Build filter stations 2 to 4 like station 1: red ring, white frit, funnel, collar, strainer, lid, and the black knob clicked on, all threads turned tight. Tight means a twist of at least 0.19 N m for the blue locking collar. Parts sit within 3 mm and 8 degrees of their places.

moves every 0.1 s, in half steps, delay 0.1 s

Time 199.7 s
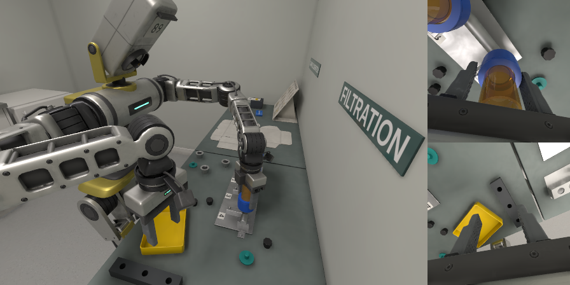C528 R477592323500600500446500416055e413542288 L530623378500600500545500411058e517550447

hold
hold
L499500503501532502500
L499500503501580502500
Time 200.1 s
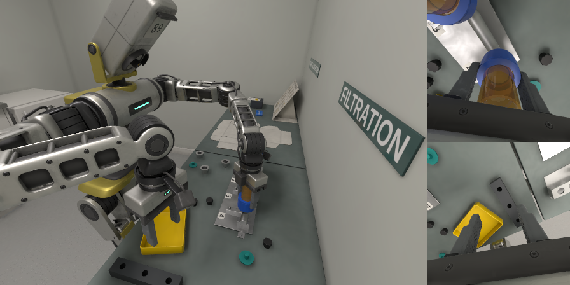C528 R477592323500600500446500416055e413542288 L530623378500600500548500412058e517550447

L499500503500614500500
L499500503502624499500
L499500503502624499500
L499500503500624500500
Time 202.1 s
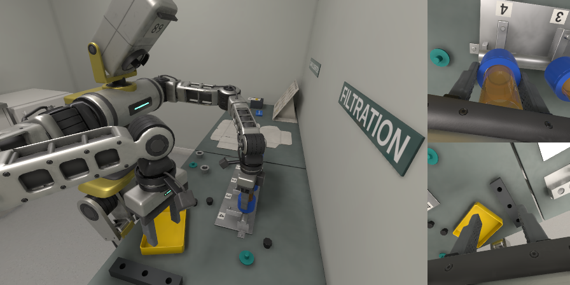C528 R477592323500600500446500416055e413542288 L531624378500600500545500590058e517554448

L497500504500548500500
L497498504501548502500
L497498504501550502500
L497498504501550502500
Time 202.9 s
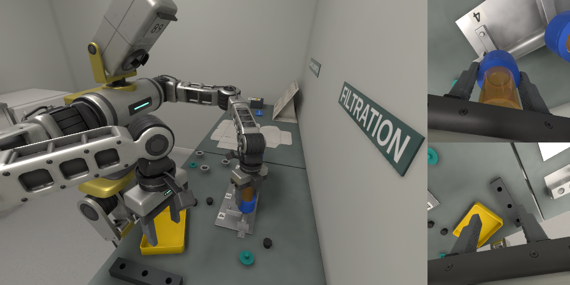C528 R477592323500600500446500416055e413542288 L530624379500600500586500550058e517555448

L500500500500504500510
L500500500500504500509
hold
hold
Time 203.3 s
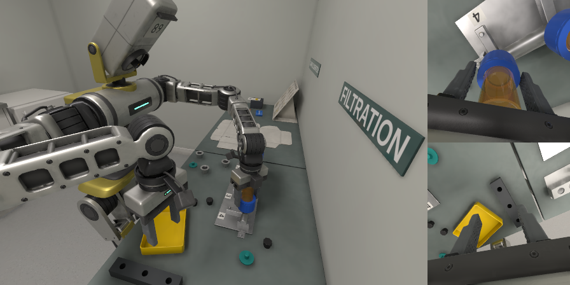C528 R477592323500600500446500416055e413542288 L530624379500600500587500549066e517555448

L500500500500490500500
L500500500500452500500
L500500500500412500500
L500500500500394500500e500494500
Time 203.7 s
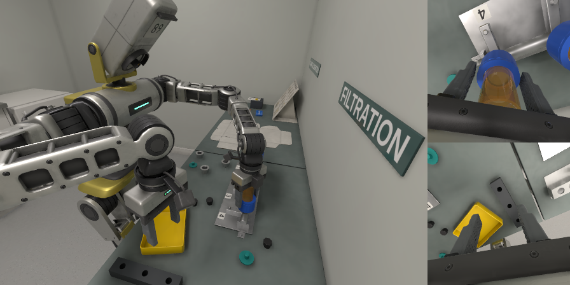C528 R477592323500600500446500416055e413542288 L530624379500600500574500568066e517555448

L500500500500392500500
L500498500500390500500
L500498500500390500500
L500500500500390500500
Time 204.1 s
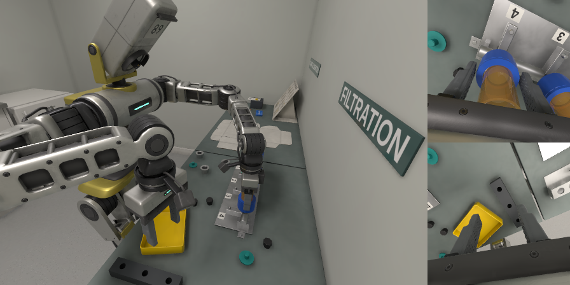C528 R476592323500600500446500416055e413542288 L530623379500600500493500600066e517554448

L500500500500398500500
L500500500500420500500
L500500500500448500500
L500500500500474500500
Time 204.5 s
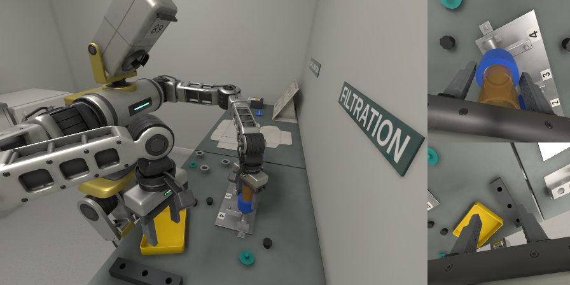C528 R477592323500600500446500416055e413542288 L530624379500600500441500581066e517554448

hold
hold
L500500500500502500484
hold
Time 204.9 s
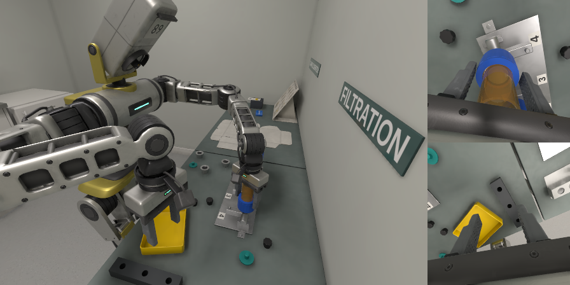C528 R477592323500600500446500416055e413542288 L530624379500600500436500577066e517554448

hold
L499500503500500500500
L499500503500504500500
L499500503500518500492
L498500501500534500500
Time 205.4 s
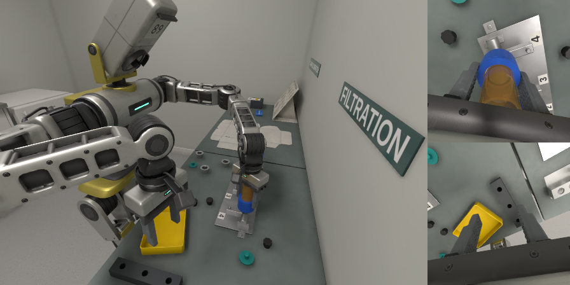C528 R477592323500600500446500416055e413542288 L531624378500600500436500577058e517554448

L498500501500546500500
L496500500500548500500
L496500500500548500500
L496500500500544500500
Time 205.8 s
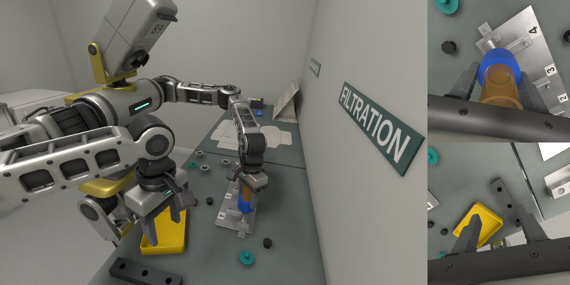C528 R477592323500600500446500416055e413542288 L531624378500600500457500590057e517554448

L494500501500532500500
hold
L496500502500510500500
hold
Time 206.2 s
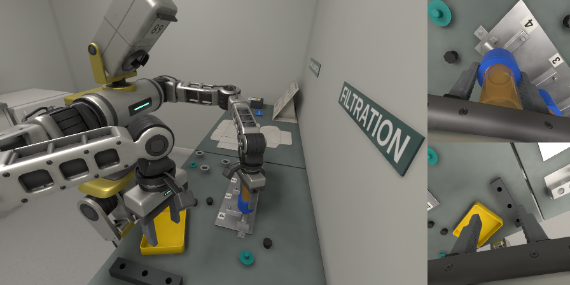C528 R477592323500600500446500416055e413542288 L531624378500600500473500596058e517554448

L500500500500500500500
hold
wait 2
L500500500500500500512
hold
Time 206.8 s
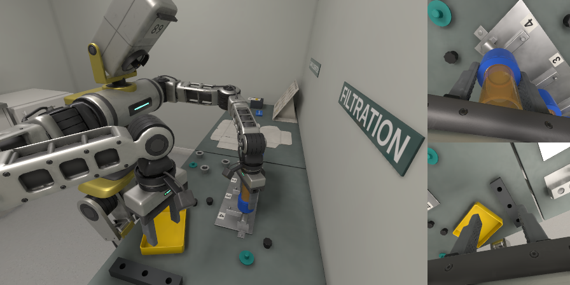C528 R477592323500600500446500416055e413542288 L531624378500600500473500596058e517554448

hold
hold
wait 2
L498478501500506500500
L496454502
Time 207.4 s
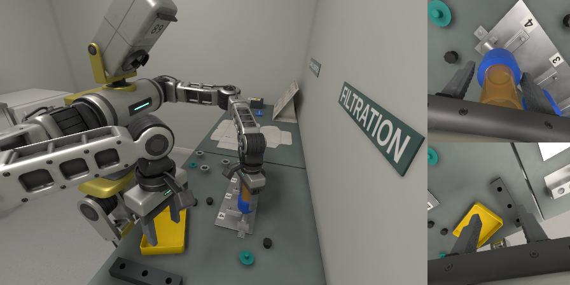C528 R477592323500600500446500416055e413542288 L531624378500600500473500596070e517554448

L497424504500504500500
L497406506501504502500
L495400512499504503500
L490408519500506504500
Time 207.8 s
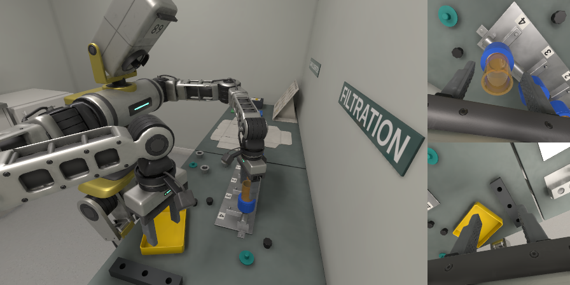C528 R477592323500600500446500416055e413542288 L530609379500600500477500597070e517547450

L487436530499508507500
L483466539499512507500
L477500558500516512500
L468520575499522514500
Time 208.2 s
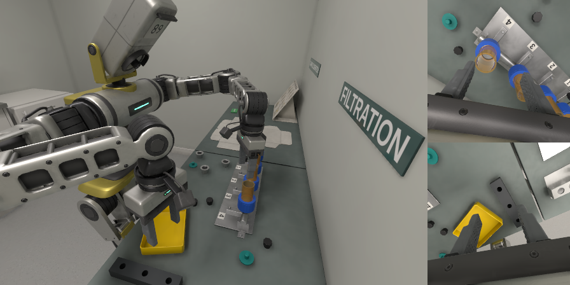C528 R476592323500600500446500416055e413542288 L527595385496600499483500598070e518540457

L462534589498526517500
L457538597499528519500
L456538602502530520500
L457538604503530521490e488522586
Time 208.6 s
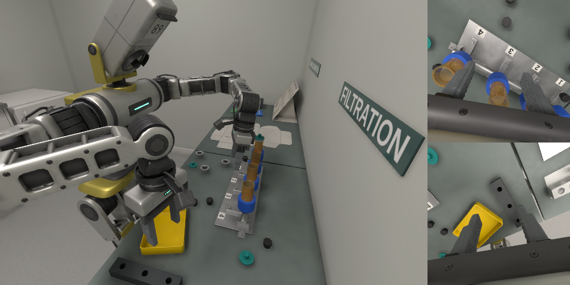C528 R477592323500600500446500416055e413542288 L518602405483599500503501600070e519547480

L458538603504530520500
L458538603504530520500
L457536604506530519500
L458536606506530519500
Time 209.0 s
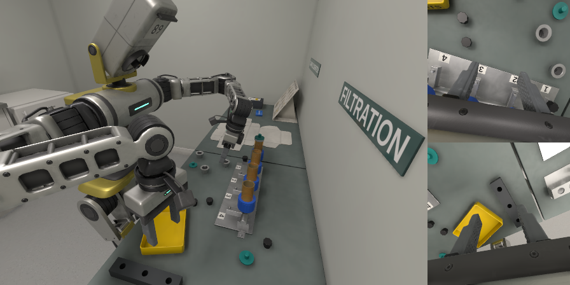C528 R477592323500600500446500416055e413542288 L510609424471596506523501597060e516550492

L459536605508530518500
L459536605510530518500
L459536605510530518500
L459536605510530518500e464508554
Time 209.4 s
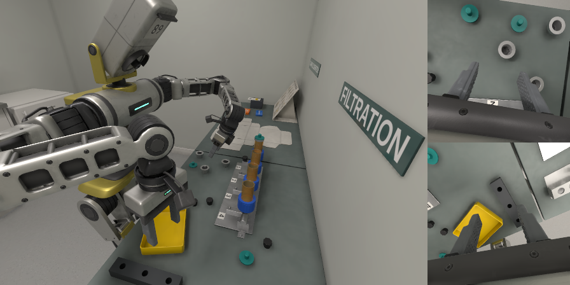C528 R477592323500600500446500416055e413542288 L501616447461590518544501590060e509555507

L460536606511530517500e464504550
L462534605513530516500
L463534603512528514500
L463534598512526514500
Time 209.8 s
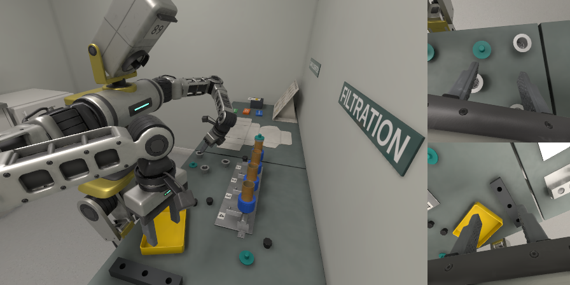C528 R476592323500600500446500416055e413543288 L492624469456583534562501578060e500557518

L466536583510522510500
L471536564507514505500
L478532539504508503500
L487524521
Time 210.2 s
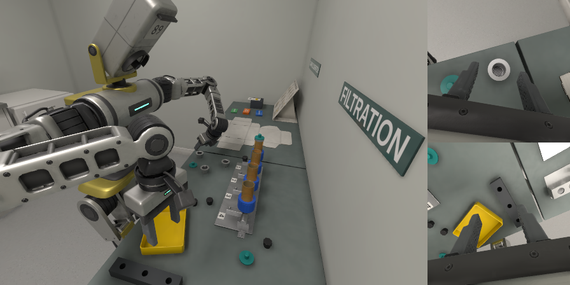C528 R477592323500600500446500416055e413543288 L484632487456577546573501568060e493559525

L493514508
hold
hold
hold
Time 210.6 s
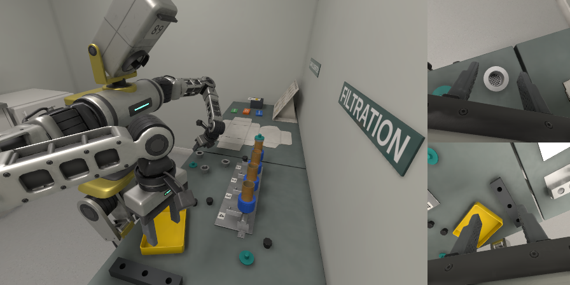C528 R477592323500600500446500416055e413543288 L482635490456577547574501567060e491560526

L502522499
L504542498
L502544499
L502532499
